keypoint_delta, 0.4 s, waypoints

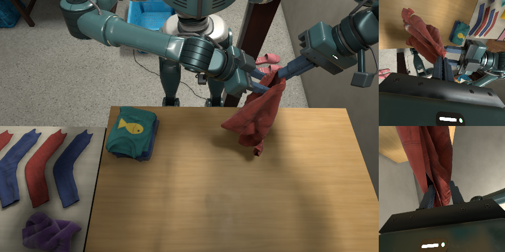R 197 468 351, 84 54 7, -8 -1 100, 36. L 229 405 331, -49 87 9, -87 -50 5, 3. Base. Camera 859, 1 90 43, 100 -2 0

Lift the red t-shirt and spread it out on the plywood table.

R493511501502498501501498501 L500500500496497501504502500 B500500500
